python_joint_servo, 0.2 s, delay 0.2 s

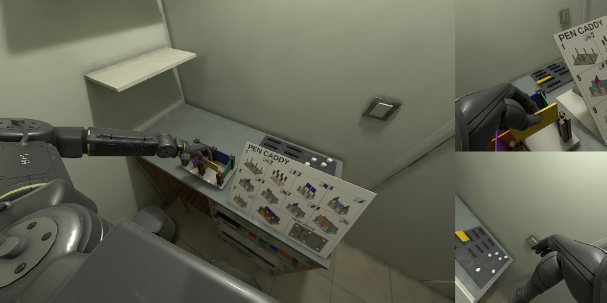R joints -22 135 45 93 111 -69 35, 525 -265 567, 0 0 -100, 100 0 0, 81, tips 13 -10 103, 18 89 104, 3 90 105, -11 90 102, -24 88 86. L joints 88 78 -121 114 70 -13 40, 462 264 158, 0 -42 -91, -97 20 -9, 0, tips 14 -33 105, 20 -46 105, 7 -44 106, -8 -36 47, -18 -35 43. Torso joints 931. Base. Head 23 49. Camera 125 31 679, 61 26 -75, 39 -92 0
right.servo_j([-0.387, 2.348, 0.791, 1.626, 1.944, -1.199, 0.614])
right.gripper.move(0.081)
right.move_thumb(0.013, -0.010, 0.103)
right.move_index(0.018, 0.089, 0.104)
right.move_middle(0.003, 0.090, 0.105)
right.move_ring(-0.011, 0.090, 0.102)
right.move_little(-0.024, 0.088, 0.086)
left.servo_j([1.542, 1.364, -2.108, 1.986, 1.219, -0.225, 0.692])
left.gripper.move(0.000)
left.move_thumb(0.014, -0.033, 0.105)
left.move_index(0.020, -0.046, 0.105)
left.move_middle(0.007, -0.044, 0.106)
left.move_ring(-0.008, -0.036, 0.047)
left.move_little(-0.018, -0.035, 0.043)
torso.move(0.931)
base.move(0.000, 0.000, 0.000)
head.move(0.400, 0.850)

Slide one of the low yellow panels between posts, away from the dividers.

right.servo_j([-0.386, 2.349, 0.792, 1.623, 1.946, -1.201, 0.613])
left.servo_j([1.523, 1.353, -2.124, 1.954, 1.416, -0.165, 0.511])
left.move_thumb(0.015, -0.049, 0.099)
left.move_index(0.018, -0.039, 0.102)
left.move_middle(0.005, -0.036, 0.101)
